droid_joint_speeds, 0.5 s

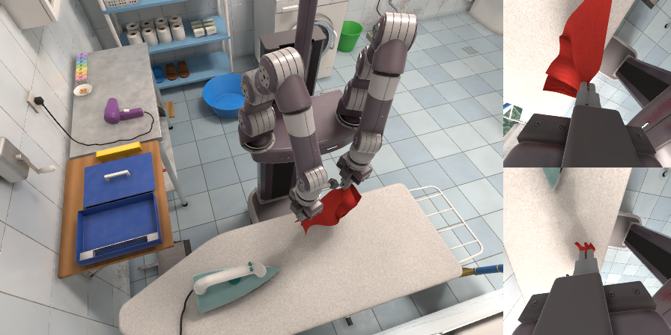R joints -10 9 19 116 0 35 81, 374 -134 252, 1 0 -100, -94 -34 0, 2. L joints -28 13 3 135 4 27 -46, 306 50 251, 1 -4 -100, -94 -34 1, 3. Torso joints 755. Base. Camera 729 -378 1118, -55 13 -82, 27 96 -2

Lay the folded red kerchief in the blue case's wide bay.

[0.00, 0.10, -0.21, 0.12, 0.00, 0.00, 0.00, 0.95, 0.30, -0.33, 0.36, 0.07, 1.30, -0.23, -1.50, 0.94, -0.008, 0.000, 0.000, 0.000]
